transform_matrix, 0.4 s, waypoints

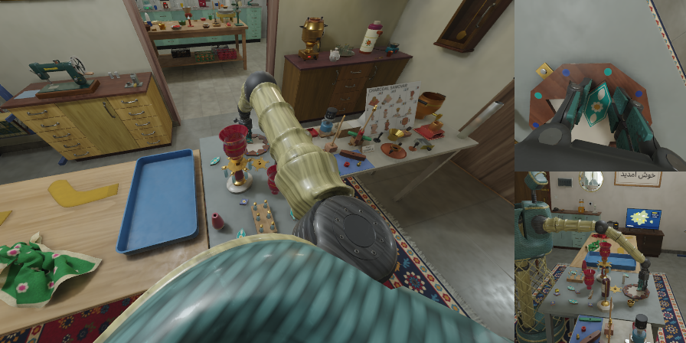R 826 -735 36, 0 0 -100, 8 -100 0, 40. Base. Head -48 49. Camera 103 -59 817, 44 -48 -76, -74 -67 0
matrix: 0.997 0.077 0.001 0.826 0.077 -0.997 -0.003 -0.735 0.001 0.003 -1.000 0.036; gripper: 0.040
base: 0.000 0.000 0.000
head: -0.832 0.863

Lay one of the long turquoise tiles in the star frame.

matrix: 0.997 0.077 0.002 0.826 0.077 -0.997 -0.003 -0.735 0.002 0.003 -1.000 0.035; gripper: 0.030
